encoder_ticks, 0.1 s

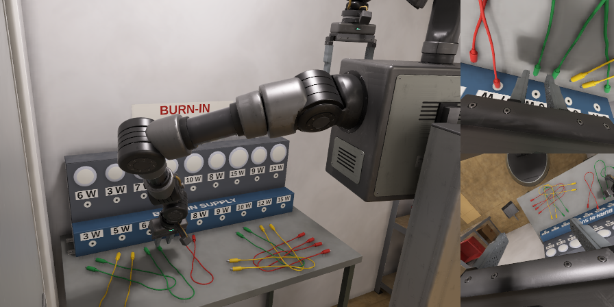R joints 154 -2 -98 103 -56 59 -150, 313 48 634, 0 0 -100, 0 100 0, 110. L joints 38 71 -87 94 -13 -31 110, 440 552 52, 47 16 -87, -31 95 0, 28. Torso joints 923. Base. Camera -602 601 712, 92 -23 -32, -23 -97 5
3797,2022,936,3218,1410,2714,337,110,2477,2859,1053,3116,1898,1692,3302,28,923,0,0,2048

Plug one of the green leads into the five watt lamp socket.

3797,2022,934,3216,1410,2714,334,110,2477,2838,1054,3077,1900,1710,3296,28,923,0,0,2048
